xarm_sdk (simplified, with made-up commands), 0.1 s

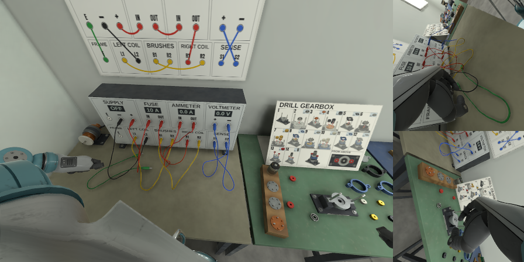R 376 -371 163, 30 -26 -92, 66 75 0, 11, tips 18 28 106, 17 66 108, 6 43 74. L 181 546 98, 29 28 -91, -69 72 0, 6, tips 17 -32 106, 18 -63 107, 6 -43 74. Base. Head 29 46. Camera 109 39 625, 61 33 -72, 48 -88 0
right.set_servo_cartesian([375.8, -371.1, 162.6, 179.8, 23.1, 138.9])
right.set_gripper_position(99)
right.move_thumb(17.9, 28.2, 106.4)
right.move_index(17.4, 65.7, 107.8)
right.move_middle(6.4, 43.0, 73.6)
left.set_servo_cartesian([180.8, 545.5, 98.2, -179.9, 24.0, -136.3])
left.set_gripper_position(54)
left.move_thumb(17.4, -31.8, 105.9)
left.move_index(17.8, -62.7, 107.5)
left.move_middle(6.4, -43.2, 74.1)
base.move(0.0, 0.0, 0.0)
head.move(28.6, 45.7)

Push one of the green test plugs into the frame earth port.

right.set_gripper_position(100)
right.move_thumb(18.4, 28.3, 106.7)
right.move_index(17.4, 65.7, 107.1)
right.move_middle(6.3, 43.3, 73.5)
left.set_servo_cartesian([140.3, 567.2, 68.8, -179.8, 22.4, -132.2])
left.move_thumb(17.4, -31.7, 105.9)
left.move_index(17.5, -62.8, 107.4)
left.move_middle(6.4, -43.1, 74.1)
base.move(-0.2, -0.1, 0.0)
